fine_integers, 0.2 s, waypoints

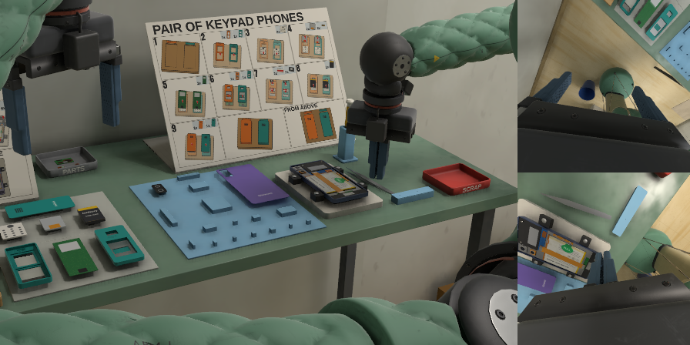R 503 -284 65, 2 -6 -100, -95 -32 0, 2. L 550 328 302, 0 0 -100, 0 -100 0, 110. Camera -111 798 604, 58 -71 -41, -77 -64 3
50257,-28354,6505,25154,-18143,759,230,55001,32750,30172,-31402,-12,36,11000

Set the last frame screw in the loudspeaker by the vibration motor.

51290,-26595,6455,27311,-14643,1167,600,54957,32760,30194,-31406,-17,16,11000
